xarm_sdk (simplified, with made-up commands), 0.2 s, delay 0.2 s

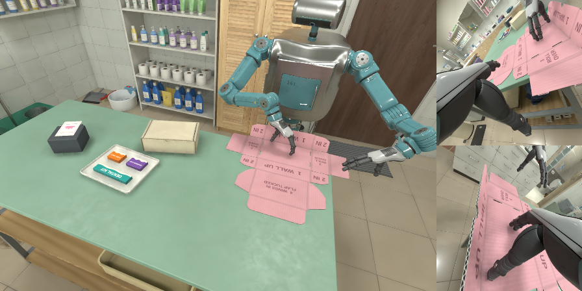R 489 2 801, -3 2 -100, 46 89 1, 96, tips 15 -12 123, 21 106 124, 4 106 126. L 583 328 844, 7 -16 -98, -46 87 -18, 96, tips 15 13 123, 27 -143 97, 4 -153 101. Base. Camera 1382 25 1465, -73 -28 -63, -38 92 3
right.set_servo_cartesian([489.2, 2.4, 800.8, 179.6, -2.0, 152.9])
right.set_gripper_position(850)
right.move_thumb(15.1, -12.2, 123.0)
right.move_index(21.2, 106.0, 124.1)
right.move_middle(4.5, 106.3, 125.7)
left.set_servo_cartesian([583.2, 328.5, 844.2, -169.9, -0.8, -152.0])
left.set_gripper_position(850)
left.move_thumb(14.8, 12.7, 122.8)
left.move_index(26.6, -143.1, 96.9)
left.move_middle(4.1, -153.4, 101.4)
base.move(0.0, 0.0, 0.0)

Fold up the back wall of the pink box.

right.set_servo_cartesian([483.8, 1.2, 788.8, 176.6, 3.9, 152.7])
right.move_thumb(15.1, -12.1, 123.3)
right.move_index(21.1, 105.1, 124.1)
right.move_middle(4.5, 106.5, 125.7)
left.set_servo_cartesian([594.0, 328.6, 843.9, -167.1, 0.3, -155.9])
left.move_thumb(14.8, 12.7, 122.9)
left.move_index(26.9, -142.9, 96.8)
left.move_middle(4.7, -153.7, 101.2)
